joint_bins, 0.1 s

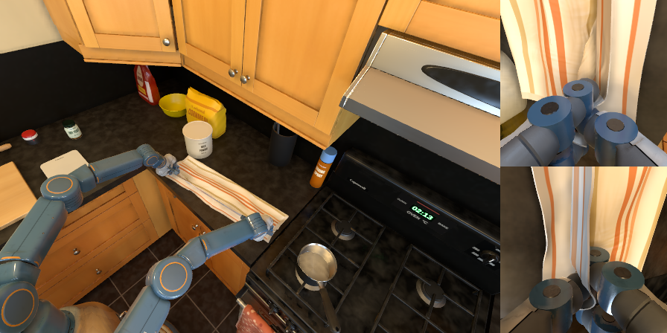R joints -28 95 -78 47 81 45 -30, 744 -64 950, 50 8 -86, 85 14 50, 0, tips 0 1 113, 23 -1 115, -23 -1 114. L joints -129 -75 -116 55 -90 50 15, 672 465 950, 49 9 -86, -85 -15 -50, 0, tips 0 -2 112, 24 4 113, -23 -1 116. Torso joints 271. Camera 296 -293 1870, 53 41 -74, 67 -74 8

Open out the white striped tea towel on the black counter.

130 129 127 124 126 130 132 1 128 128 128 128 128 128 128 128 128 128 127 128 127 129 130 127 0 128 128 128 128 128 128 128 128 128 128
